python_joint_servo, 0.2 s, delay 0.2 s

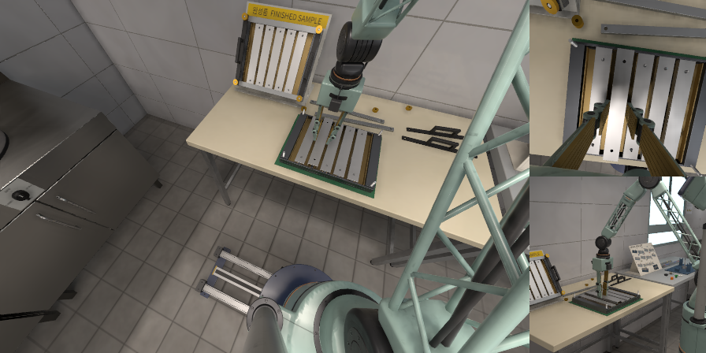R joints -20 30 120 0 30 21, 627 221 67, 0 -1 -100, -1 -100 1, 39. Torso joints 41. Base. Camera 43 236 634, 47 20 -86, 39 -92 0
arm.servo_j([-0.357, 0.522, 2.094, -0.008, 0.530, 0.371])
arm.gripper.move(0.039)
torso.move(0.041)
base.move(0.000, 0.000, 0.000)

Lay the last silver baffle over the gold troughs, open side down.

arm.servo_j([-0.358, 0.532, 2.099, -0.011, 0.513, 0.373])
arm.gripper.move(0.054)
